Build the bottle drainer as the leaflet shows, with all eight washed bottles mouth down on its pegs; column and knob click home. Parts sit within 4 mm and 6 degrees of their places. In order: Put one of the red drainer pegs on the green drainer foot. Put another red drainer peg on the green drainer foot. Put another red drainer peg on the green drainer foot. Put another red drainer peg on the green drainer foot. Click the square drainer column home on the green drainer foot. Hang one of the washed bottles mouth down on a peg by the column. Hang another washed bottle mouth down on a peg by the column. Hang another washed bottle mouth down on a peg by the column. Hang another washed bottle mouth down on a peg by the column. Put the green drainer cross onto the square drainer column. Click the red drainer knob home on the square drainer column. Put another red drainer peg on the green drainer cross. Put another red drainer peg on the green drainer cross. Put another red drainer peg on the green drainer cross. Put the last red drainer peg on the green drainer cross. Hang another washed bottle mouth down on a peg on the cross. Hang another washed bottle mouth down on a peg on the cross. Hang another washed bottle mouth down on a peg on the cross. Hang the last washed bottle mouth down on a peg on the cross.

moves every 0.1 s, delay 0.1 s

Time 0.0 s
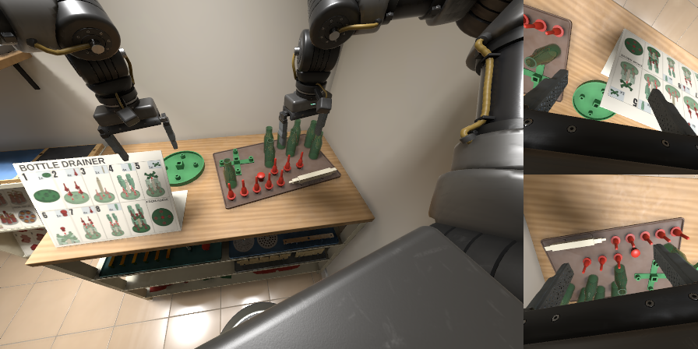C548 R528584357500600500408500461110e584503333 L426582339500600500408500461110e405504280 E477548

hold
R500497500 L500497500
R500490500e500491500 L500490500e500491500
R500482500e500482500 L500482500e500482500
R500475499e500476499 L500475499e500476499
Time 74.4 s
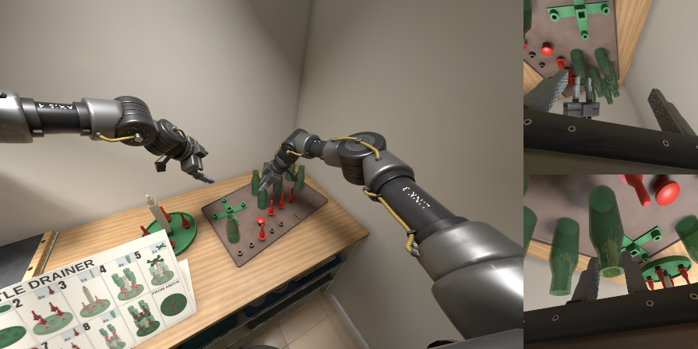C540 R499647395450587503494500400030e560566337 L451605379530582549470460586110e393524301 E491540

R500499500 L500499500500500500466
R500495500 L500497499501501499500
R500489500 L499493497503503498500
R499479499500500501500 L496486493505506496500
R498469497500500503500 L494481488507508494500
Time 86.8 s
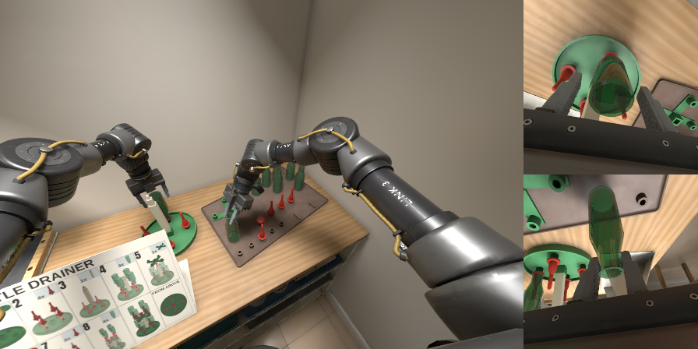C540 R468644349462587467567500425030e542554334 L393643371501600500575499567076e400555310 E491540

R501468500502500507500e523482503 L500494499
R501468501503500511500e534486505 L501488500
R501470502504500516500e542493505 L502476500
R502474502505500518500 L504467499499500499500
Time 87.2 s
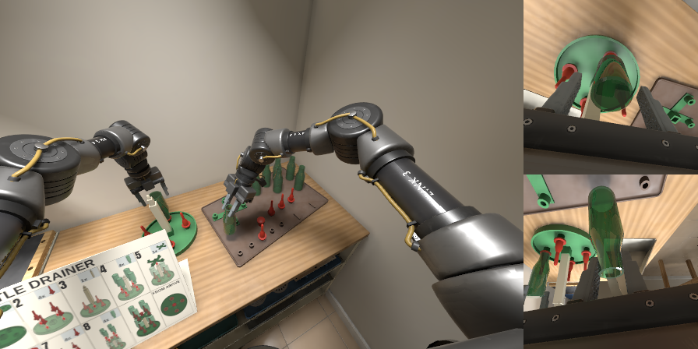C540 R468631350450582471565514426030e554548336 L393638371501600501575499567076e400552310 E491540

R504476503505500519500 L508460500499499495500
R505477503505500520500 L514459499498498490500
R506477504506500520500 L522462500498497485500
R507477504506500520500 L531467501497496482500e510486501
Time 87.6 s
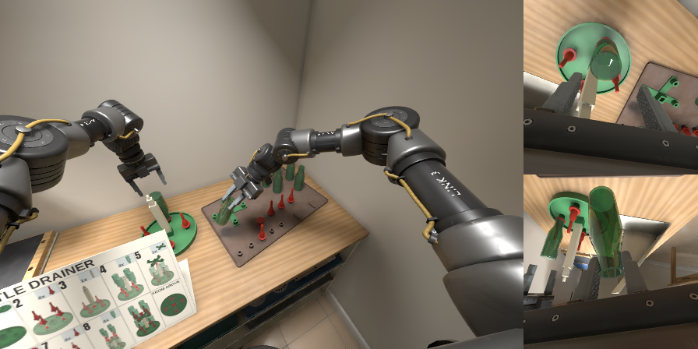C540 R470622351429567477558537428030e572552336 L398622371513599499572491569076e401544310 E491540

R509478505505500519500 L538472501496496481500e507488501
R511480505505500519500 L541476500496496480500e503491499
R513481506506500520500 L544480500497496480500e498497499
R514483505506499520500 L545484500497495480500
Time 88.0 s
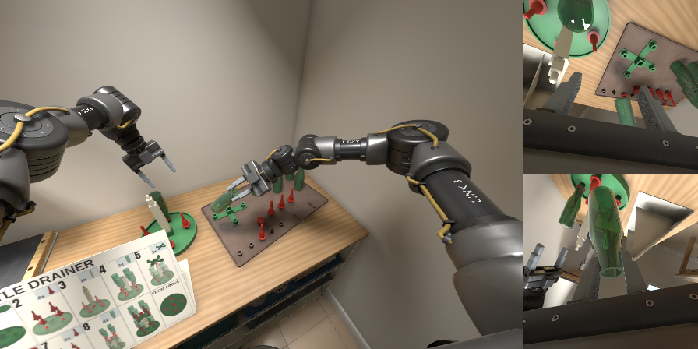C540 R474613353413546482545557432030e587559334 L415611372540592496563476573076e403540310 E491540

R515484506505499519500 L546487501497495479500
R516485506505500519500 L547489502496496479500
R517486507506500520500 L547492502497496480500e493516500
R519488507506500520500 L549495502497496480500e489521500
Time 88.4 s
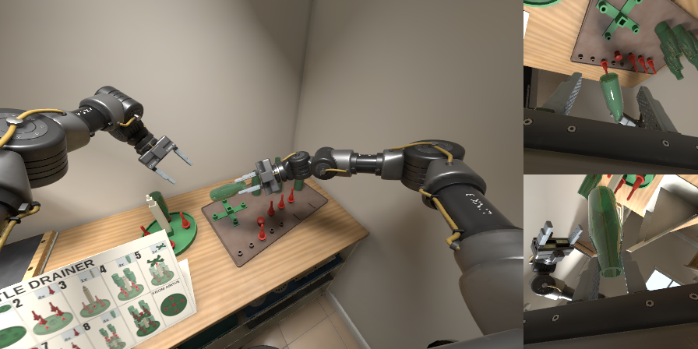C540 R481607356404523484528573437030e598569329 L434607372564577495550463578076e402544310 E491540

R520491507506500520500 L547496502497495479500
R519493506505500520500 L546499502497496479500
R519496506505500520500 L540503503497496481500
R518499506506500519500 L535506503497496483500
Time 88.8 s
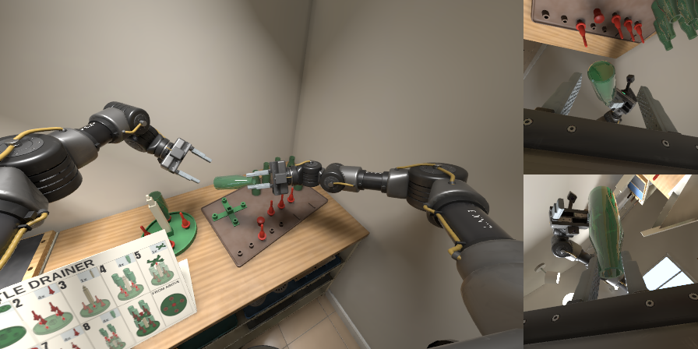C540 R490604359401493485503583444030e603582324 L455606373585553496532455583076e399556310 E491540

R517502506505500518500 L525507502498496487500
R514504504504500515500 L515506501499498492500
R508504502503500511500 L505503500
R504503500502500507500
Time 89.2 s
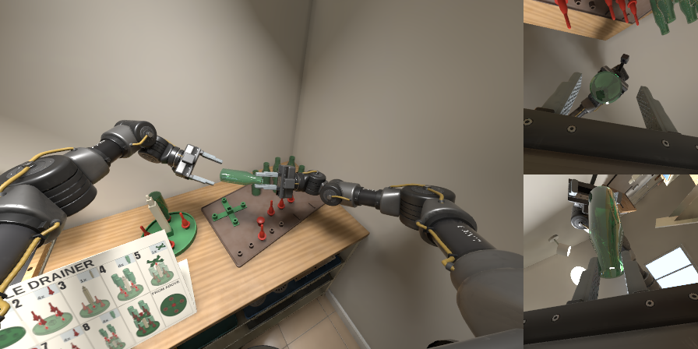C540 R495605361404476484487585449030e602594321 L460608374590544497526453585076e399564310 E491540

hold
R501500499
hold
R500499500500500501500
